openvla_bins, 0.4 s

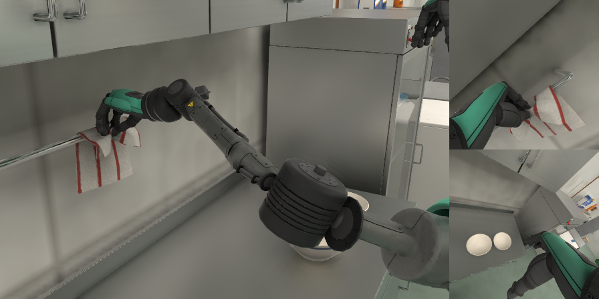R 457 -229 1017, 0 94 33, -25 -32 91, 96, tips 15 -12 123, 21 106 124, 4 106 125, -13 107 122, -28 104 102. L -236 -44 994, -53 64 56, 68 71 -18, 0, tips 14 -42 124, 22 -53 126, 3 -52 126, -12 -47 122, -28 -49 109. Camera 1548, 0 -94 -33

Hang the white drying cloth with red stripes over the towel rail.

128 128 128 128 128 128 255 128 128 128 128 128 128 128 128 128 128 128 128 128 128 128 127 133 131 124 130 123 0 128 128 128 128 128 128 128 128 128 128 128 128 128 128 128
